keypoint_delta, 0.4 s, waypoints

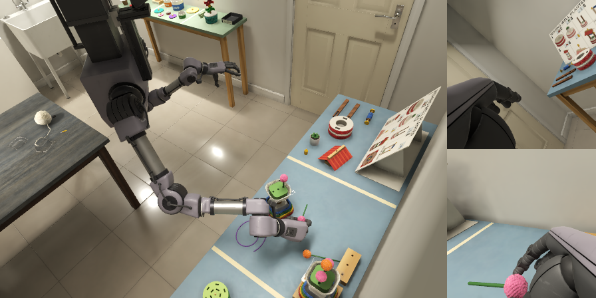R 168 1073 583, 32 72 61, 89 -2 -45, 14, tips 15 25 124, 22 65 126, 5 45 62, -12 42 56, -28 40 51. L -92 931 1375, 46 87 20, -88 47 -1, 96, tips 15 22 118, 27 -115 120, 5 -117 119, -17 -116 115, -42 -112 96. Base. Camera 1151, -9 73 68, 99 13 0

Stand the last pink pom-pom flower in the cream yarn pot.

R505425536512534443488525466t502511497i499490497m500500500r500499500l500499500 L500500500t500501500i500497497m500500501r500501501l500500500 B500500500
